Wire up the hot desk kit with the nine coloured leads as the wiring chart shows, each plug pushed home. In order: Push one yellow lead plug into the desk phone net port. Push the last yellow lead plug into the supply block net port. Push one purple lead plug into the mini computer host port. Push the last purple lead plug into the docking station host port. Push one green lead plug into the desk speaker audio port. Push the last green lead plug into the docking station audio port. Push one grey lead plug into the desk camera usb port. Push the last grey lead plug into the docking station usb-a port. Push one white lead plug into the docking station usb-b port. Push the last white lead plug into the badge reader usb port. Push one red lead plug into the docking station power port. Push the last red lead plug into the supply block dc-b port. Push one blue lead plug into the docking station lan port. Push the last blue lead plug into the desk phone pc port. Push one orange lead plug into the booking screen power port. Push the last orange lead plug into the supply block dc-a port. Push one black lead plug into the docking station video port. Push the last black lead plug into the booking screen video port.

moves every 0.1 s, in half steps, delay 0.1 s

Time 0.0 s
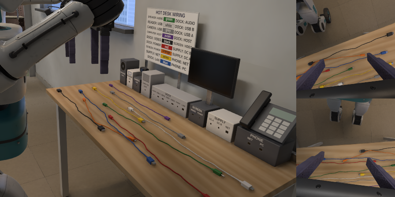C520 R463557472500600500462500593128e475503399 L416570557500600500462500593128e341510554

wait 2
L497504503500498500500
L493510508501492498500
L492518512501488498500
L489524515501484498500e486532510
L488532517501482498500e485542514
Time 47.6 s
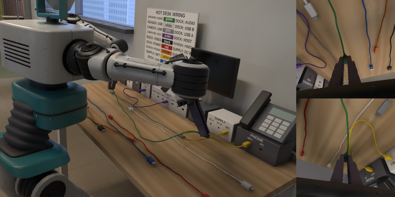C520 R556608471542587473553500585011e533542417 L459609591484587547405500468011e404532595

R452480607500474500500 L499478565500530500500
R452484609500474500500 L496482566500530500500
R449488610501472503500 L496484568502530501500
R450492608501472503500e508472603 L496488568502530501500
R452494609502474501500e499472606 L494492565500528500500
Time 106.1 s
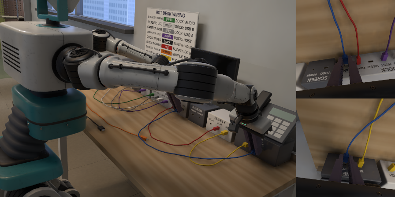C520 R606621463541587528443500582015e529541391 L545622550541587528443500582015e449547557

R514500509501500498500 L514502510
R519500512 L519500514
R524500518503500497500 L524500518503500497500
R524500518504500495500 L525500520504500493500
R524500516 L524500518
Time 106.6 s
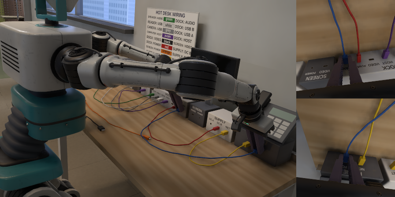C520 R608622464542586528443500582015e530540394 L547622552540587529443500582015e450549554

R517500512
hold
hold
R510500507 L510498509
R503498503504500495510 L503498503502500494510
R501498503 L501498503e498488508
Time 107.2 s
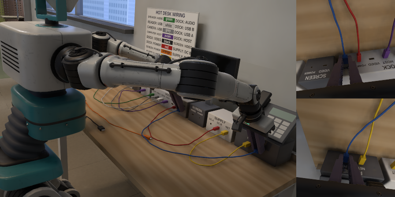C520 R608622464542586529443500582015e530541393 L547622552541587529443500582015e450548555

R503498503
hold
R499498497 L500498500
R491482495500502500500 L493482496502498501500
R481466494500506500500 L481466494500496500500
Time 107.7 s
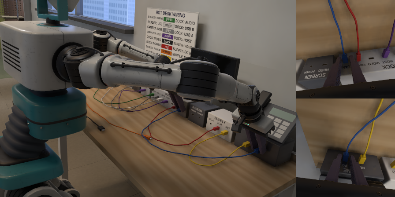C520 R608621464543585530443500582025e529540392 L548621552542586529443500582025e449546556

R461456496500516500500 L458458500500486500500
R436456503499526502497 L435460507500478500497
R412462513499530502500 L414464515500472500500e463458545
R397470522499532502500 L399470523499470502500e456456547
R389478528499534502500 L391478527499470504500e452462548
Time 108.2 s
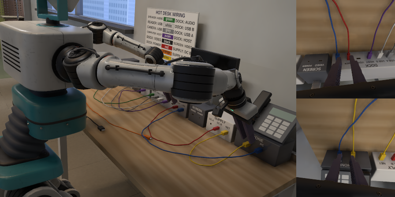C520 R591610466548585521461500592022e526539386 L531610554537585537429501571024e441535567

R387486532499536502500 L388486530499468504500e450470545
R387494534499536502500 L387492532499468502500e452478542
R385500533499534502500 L387496534499468502500e447484542
R384506535499534504500 L389498535499468504500e449484537
R386510536499534504500 L389502535499468504500
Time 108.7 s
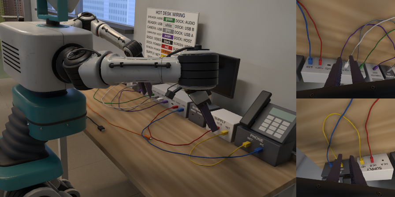C520 R557607476552586502497499600022e532532402 L498607563524586546411501545022e426529579

R386512536499534502500 L388504537499468502500
R386514536499534502500 L388506537499468502500
R388518538499534504500e502490641 L390508537499468502500
R392520538499534504500e491498637 L390510537499468502500
R400522534499534502500e482510626 L390512537499468502500e432502525
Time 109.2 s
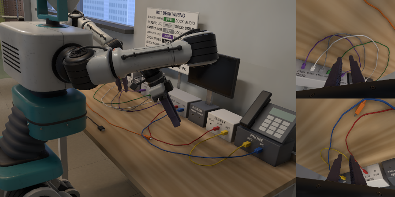C520 R530610485549586487525500597022e535528439 L471608572511586550402501520022e409529589

R409524530501534503500 L390514537499468504500e428502522
R427526526501534503500 L390516537499468504500
R444524518501534503500e475512566 L393520536499468502500
R460520513502526501500e476500549 L400522532499468502500
R477516507502516501500e485494527 L411522529499470502500
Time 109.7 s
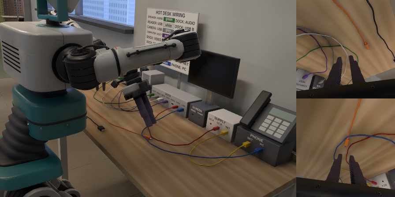C520 R508617493542586472556500583022e529532461 L439613583494587550401501488022e386532594

R491510503501508503500e492496512 L426520523499470502500
L442520520502470501500
R500500500500500500500 L460518513502476501500
L475514507499484502500
L488508505499492502500
